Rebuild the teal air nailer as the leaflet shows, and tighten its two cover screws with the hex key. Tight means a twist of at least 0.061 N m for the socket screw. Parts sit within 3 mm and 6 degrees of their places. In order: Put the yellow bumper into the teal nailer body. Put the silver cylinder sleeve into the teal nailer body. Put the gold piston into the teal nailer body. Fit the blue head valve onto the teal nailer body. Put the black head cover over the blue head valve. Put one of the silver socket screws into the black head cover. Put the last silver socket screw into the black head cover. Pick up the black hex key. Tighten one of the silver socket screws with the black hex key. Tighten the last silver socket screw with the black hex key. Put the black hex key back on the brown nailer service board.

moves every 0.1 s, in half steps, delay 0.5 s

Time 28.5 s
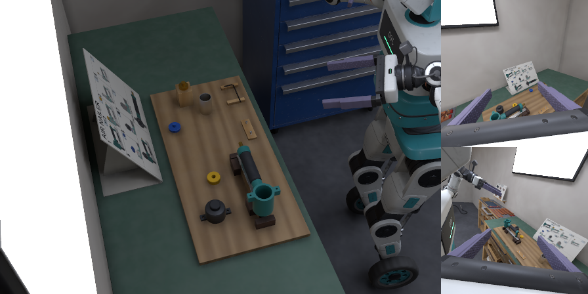C550 R565770626457529415410490542128e588821709 L552761520406529518518498598128e643788456

hold
B505500503
B516500510
B531501519
B544501527
R494502497 B553501533
L498502498 B556502535
B554502534
L502500498 B547501529
B536501522
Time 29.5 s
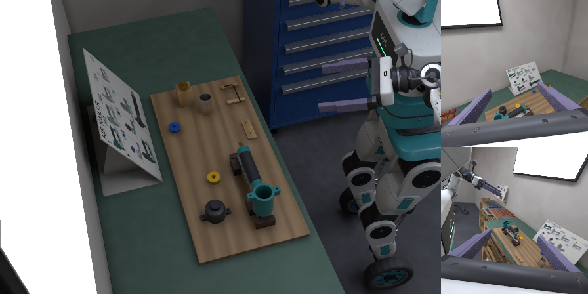C550 R556770622460529413408490539128e578821707 L546761515405529515514498599128e641788455

B521501513
L504498502
R506498503
hold
hold
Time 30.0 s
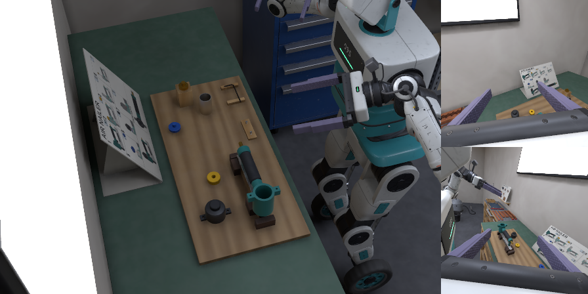C550 R524770605471529409404490527128e536821692 L528762498404529503502497600128e629789450

hold
hold
hold
R485494493496498498500 L496508484500498498500
R466490483492494497500 L493516467502496496500
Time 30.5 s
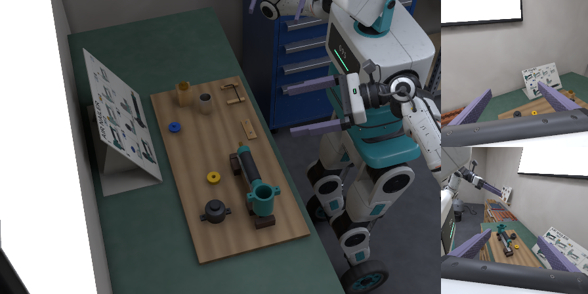C550 R522770604472529408404490526128e529821689 L527761496404529502501498600128e628789449

R443488472487490495500 L486530443501492492500
R424490463485490493460 L482542423501490488460
R413500456485490491460 L481550413501488486460
R411514453489492491460 L481556409501488486460
R415526450491492493500e485524451 L483560411501486486500
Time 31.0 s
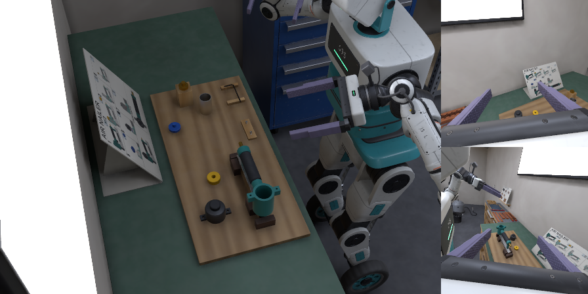C550 R519769603474527407403491525128e529822688 L526763494405530501500497600128e627790449

R418536446495494492460e485524449 L483562413503486486460
R424544443497494494460 L484564417501486486460
R430550441499494494475 L484568419501486486500
R438556440504496496500 L484572423501486486500
R443562437506496495500 L486574425501488486500
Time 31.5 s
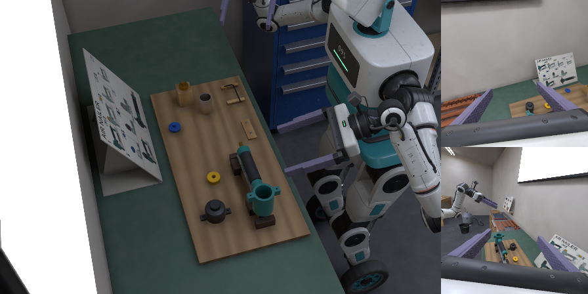C550 R498770591485518403401501515116e525828679 L521775472409541493491497600111e621806450

R451568435508494497500 L487576427501488486500
R457572434510492497500 L487578429501486486500
R463574433510492499500e487502451 L489578433501486488500
R469576435512492499500e489502451 L490572441501488488500
R477582434514492501500e487498455 L494558456501492490500
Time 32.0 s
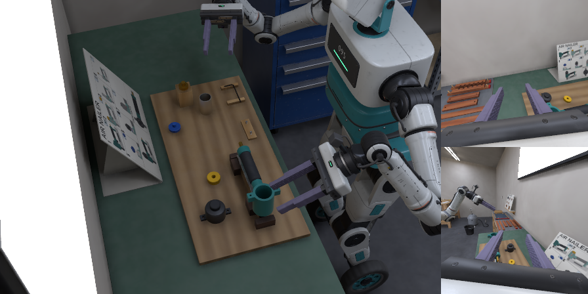C550 R479784575493519402401506508063e521832666 L517794450417552483478497598061e622814453

R481584436516490502500e488494457 L495536472499494494500
R488586437517488504500e489494455 L499518486
R494586440517488504500
R500592444519488504500 L500500500
R507592445521486506500
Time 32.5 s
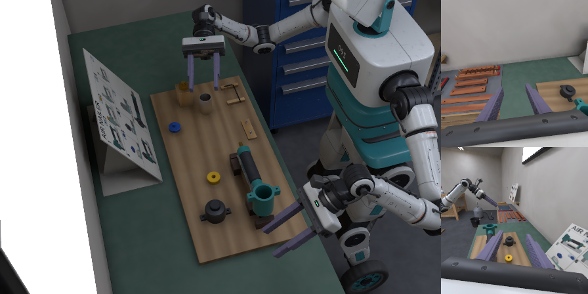C550 R469804557502528404400508500063e518832654 L514814432426563475468499595061e623817455

R511594449521484508500
R515596452521484510500
R522594460519484510500
R527588467519484510500
R524568478515488509500e507502469
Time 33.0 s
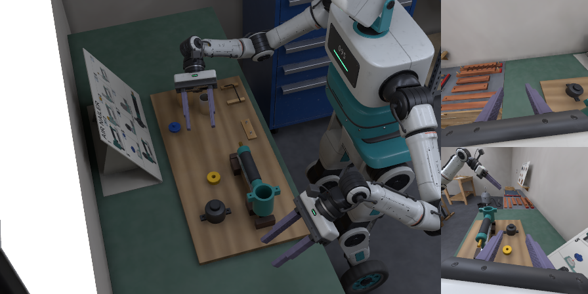C550 R467828540513543411401506489063e515830642 L513818430428564474466500594061e623818455

R517544488511492505500
R510522497
R504506500
R500500500
hold
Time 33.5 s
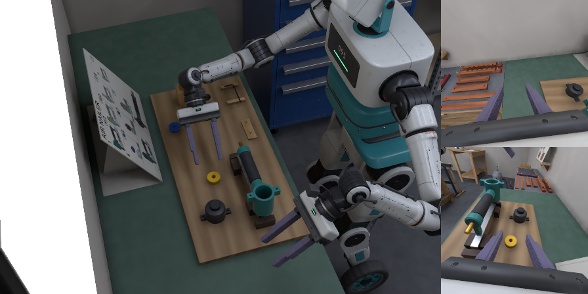C550 R473853529522560423404500473063e514828630 L513818430428564473466500594061e623818455

R500502498
R501510494
R503522490
R503528488
R505530485
R505526487
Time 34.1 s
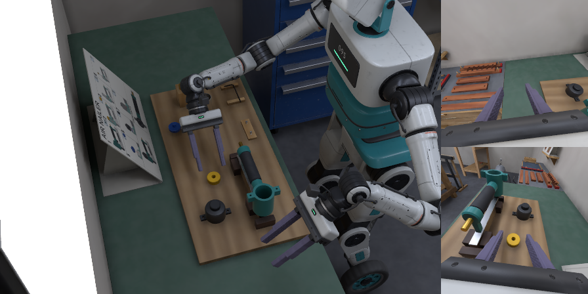C550 R475857528522563425404500471063e515828628 L513818430428564474466500594061e623818455

R503520492
hold
hold
R498500500500500502460
R498500500500500500460
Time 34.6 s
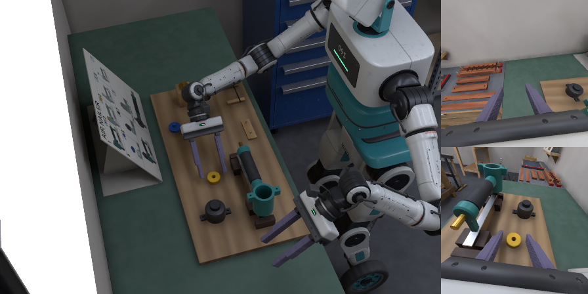C550 R476864525523563425404500471063e516829625 L513818430428564474466500594061e623818455

R500500500500500500460
hold
R500500500500500500460
R500502500500500500490
R500498500500502500490
R500486500502502500490
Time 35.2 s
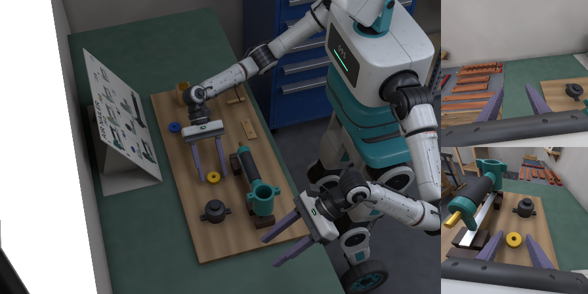C550 R476866524522563425404500471063e516830624 L513818430428564474466500594061e623818455

R502466498500504500500
R505440491500506500500
R513424487500510500500
R524414476500510500500e496494496
R535414466500512500500e499494486
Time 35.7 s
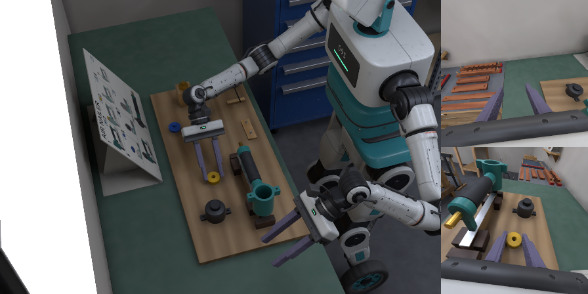C550 R476865524522563425404500472041e517830625 L513818430428564474466500594061e623818455

R542418456500512498500
R547426451498512500500
R553434446498512500500
R557440442500512500500
R560448440500512500500
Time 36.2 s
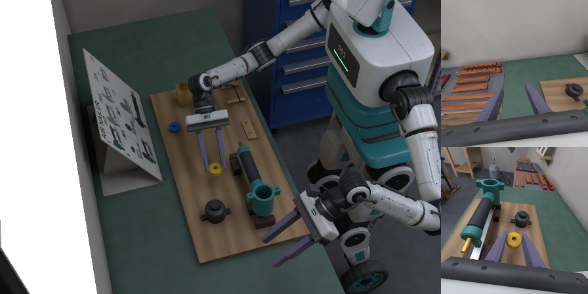C550 R478849521516563424402500479041e515829626 L513818430428564474466500594061e623818455

R564458437498512500500e515490448
R566470435498514500500e520494444
R566482435500514498500e523494445
R557500444500510500500e518494460
R544518457500508500500e508494481
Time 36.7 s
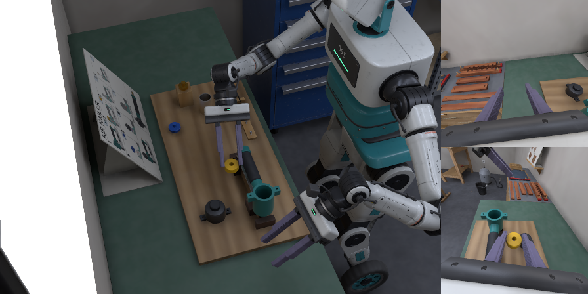C550 R492829507507563423400500490041e515825618 L513818430428564474466500594061e623818455

R526528475498506500500e504502498
R511528489498504500500
R504518498
hold
hold
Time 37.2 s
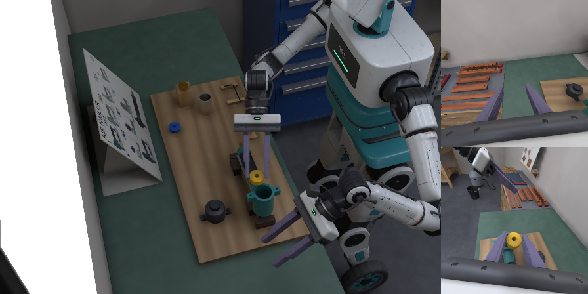C550 R509823490498563423400500502041e520822605 L513818430428564474466500594061e623818455

hold
R498508500
R500514500
R500516500
R500512500
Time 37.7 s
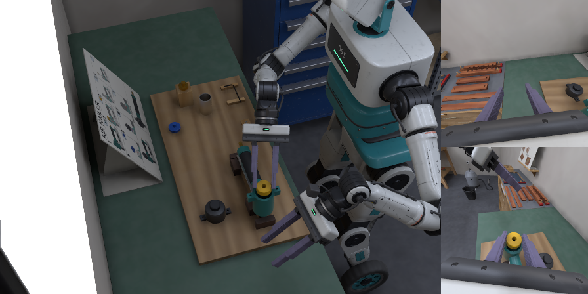C550 R513828487495563422400500506041e521823605 L513818430428564474466500594061e623818455

R500512500
R500510500500500500514
R500506500
hold
hold
hold
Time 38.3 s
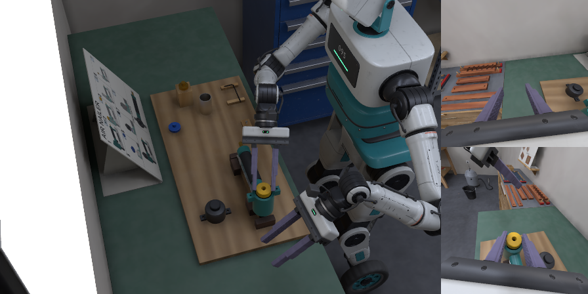C550 R512831487495563422400500506041e521825605 L513818430428564474466500594061e623818455

hold
hold
hold
R499488506504506500500
R495476515510512497500
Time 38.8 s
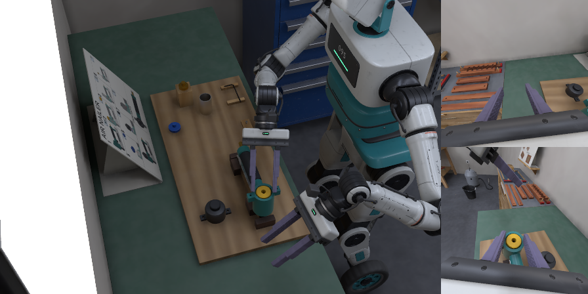C550 R512833487495563422400500506055e521826606 L513818430428564474466500594061e623818455

R489468533514520497500e476460498
R481466554518528496509e467454509
R471474573518532496500
R468486580518532496500
R462496586516534496500
R461500590514536497500e477484534
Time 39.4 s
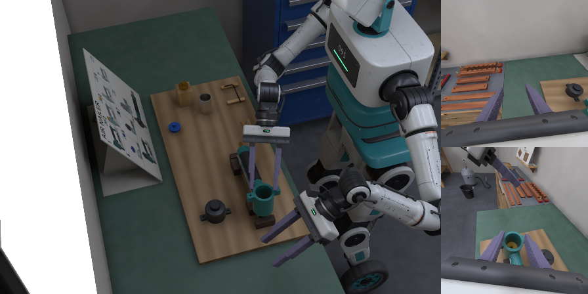C550 R512830488493565425401500510055e521823605 L513818430428564474466500594061e623818455

R459506593514536499500e470476545
R457510593512536499500e465462554
R457512593510538499500e462452564
R457512595510538501500e466448566
R459514597508538501500e474454565
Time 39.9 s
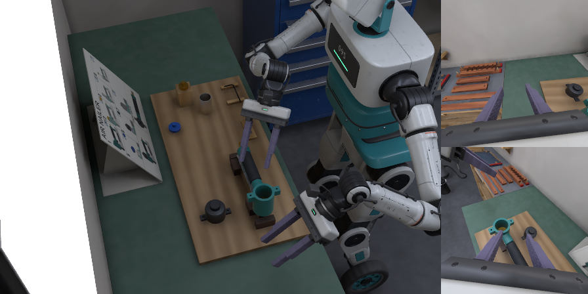C550 R505824508475576440408500538064e513816610 L513818430428564474466500594061e623818455

R461514596506538501500e479452566
R461514594504538504500e484454562
R461514594502538504500e490460561
R463514594500538504500e494462563
R465514594501538506500e498466559
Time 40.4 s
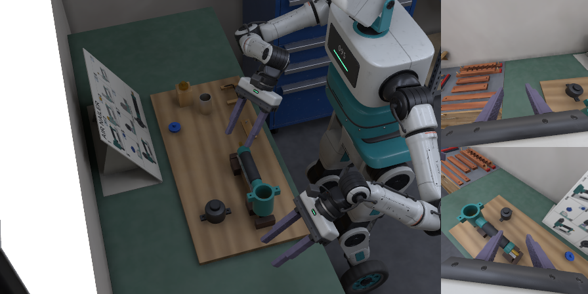C550 R493827533457581459427495568064e505806625 L513818430428564474466500594061e623818455

R467516592501536506500e501466554
R469516592499536506500e505476552
R471518589497538508500e507480548
R473520587497538510500e507486546
R474522583495536511500e508484543
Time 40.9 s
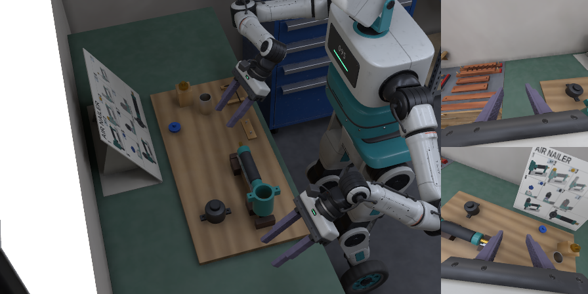C550 R483830559443579479455492589064e501795643 L513818430428564474466500594061e623818455

R476526579495536511500e508480535
R479530570493534511500e506484523
R484534558493532511500e503494512
R488530539495526509500
R492522521497518506500e497500492
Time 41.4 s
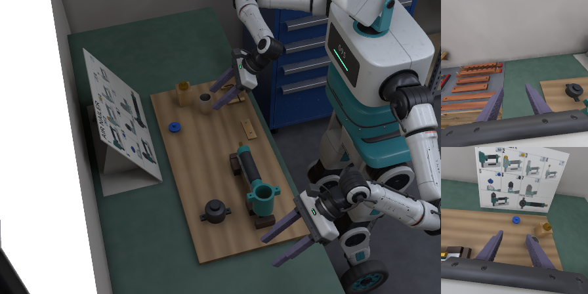C550 R474835584433574499489492599064e502788658 L513818430428564474466500594061e623818455

R497514508
hold
hold
hold
R496510500
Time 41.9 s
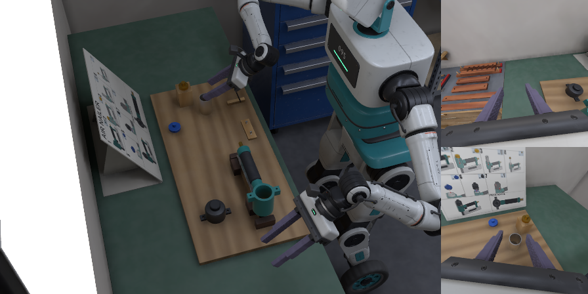C550 R469843601428568515520499598064e504786664 L513818430428564474466500594061e623818455

R490522501
R486532503
R486532503502500500500
R488526503
R492518503
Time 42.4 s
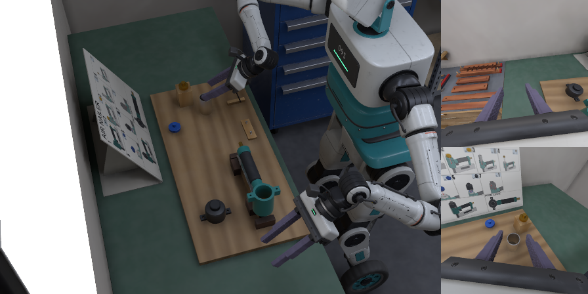C550 R468845602428567517523500597064e504786663 L513818430428564474466500594061e623818455

R496510502
hold
hold
R500498500500500500460
R500498500500500500460
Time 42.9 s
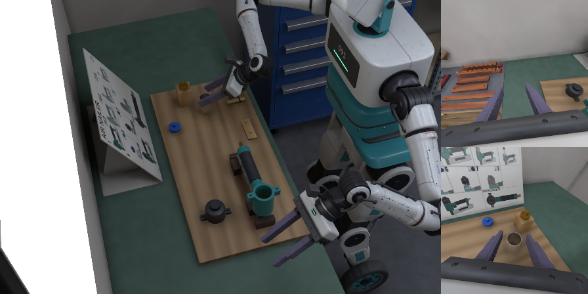C550 R465853603428567518523499597064e504789663 L513818430428564474466500594061e623818455

R500500500500500500460
hold
hold
R500500500500500500460
R502498498500500500490
R502484496500496500490
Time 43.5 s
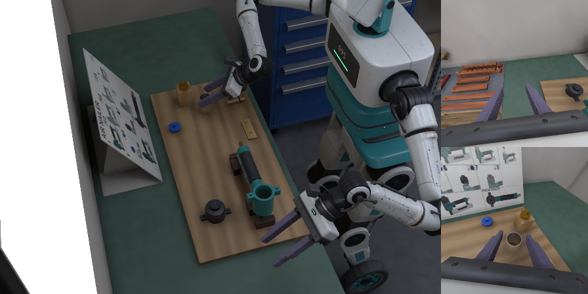C550 R465853603428567518523499597064e504790663 L513818430428564474466500594061e623818455

R503468488500488500490
R509450467500478500500
R517440446500470500500e500462498
R525440427500466500500e495462490
R528446419500464500500e494468482
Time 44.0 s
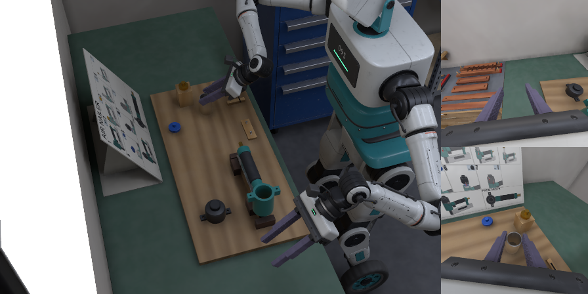C550 R465853603428567517523499597043e504790663 L513818430428564474466500594061e623818455

R530454415500462500500e495472474
R531458412500462500500e495476474
R533458410498462500500e497478470
R533460410498464500500e495478472
R533464410500464500500
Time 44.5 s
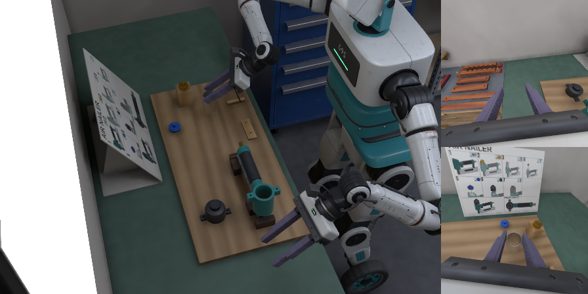C550 R469839590426567499498499600043e504782663 L513818430428564474466500594061e624817455

R535466410500462500500
R537468410498462500500
R537468410498462500500e499484468
R537470410500462500500e500482462
R537472408500462500500e500486462
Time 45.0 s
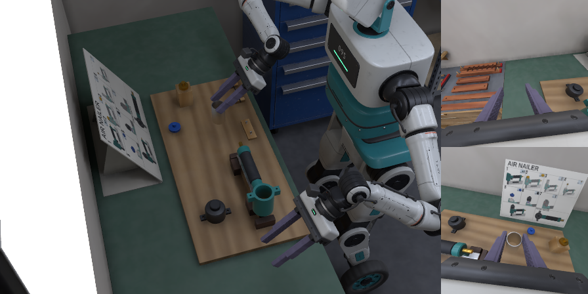C550 R478827565431567474464499593043e502776655 L513818430428564473466500594061e623818455

R539476408498462500500
R539476410498464500500
R539476410498464500500
R541478409498462500500
R541482409498462500500e505498451
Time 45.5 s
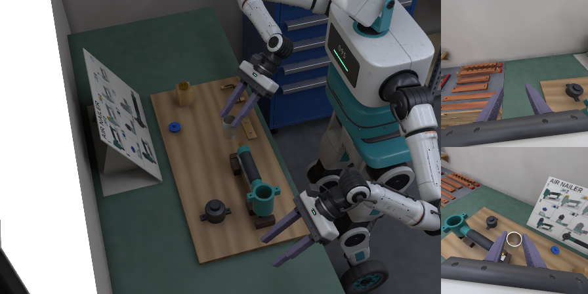C550 R488819540444568452434499575043e502771645 L513818430428564473466500594061e623817455

R541486409500462500500
R541490409500462500500
R541496411498464500500
R536504420498468500500
R531514433498472500500
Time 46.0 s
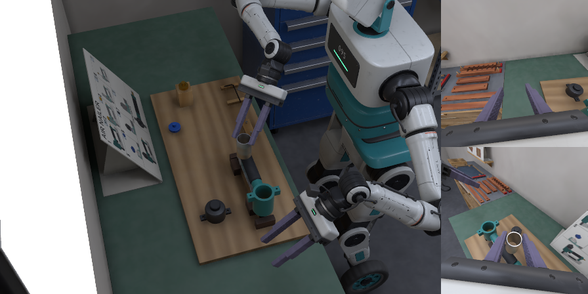C550 R499813515465567435412499547043e502770633 L513818430428564473466500594061e623818455

R522522456498478500500
R512524477500484500500
R503516492500492500500
hold
hold
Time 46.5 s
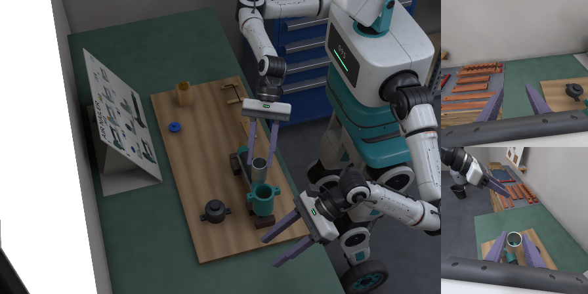C550 R510812492488567427401499516043e505773616 L513818430428564473466500594061e623817455

hold
R500508500
R502516500
R504524500
R502530500
R500542502
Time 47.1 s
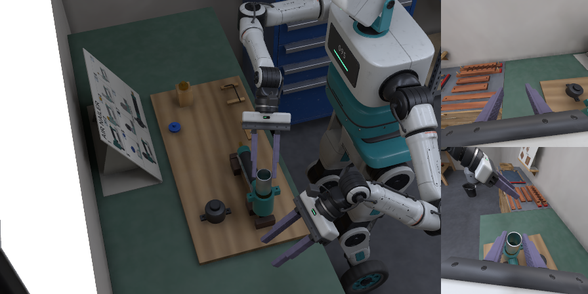C550 R512816487495567426400499506043e506777611 L513818430428564474466500594061e623817455

R500548502
R500544500
R500536500
R500526500
R500518500500500500513
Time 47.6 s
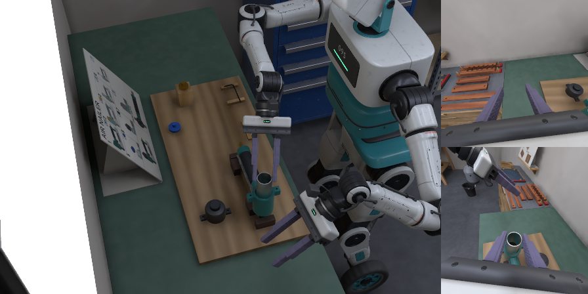C550 R513821487495567426400499506043e506780611 L513818430428564474466500594061e623817455

R500510500
hold
hold
hold
hold
